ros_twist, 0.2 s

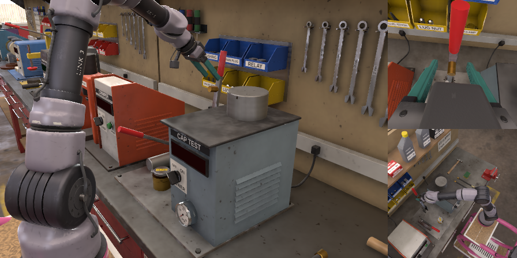R 854 191 1296, 68 1 -73, 1 -100 0, 60. Camera 123 -709 1542, 55 75 -37, 81 -59 -1

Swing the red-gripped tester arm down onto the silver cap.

twist: {linear: {x: 0.144, y: 0.003, z: 0.130}, angular: {x: -0.03, y: -0.27, z: 0.04}}
gripper: {position: 0.060}
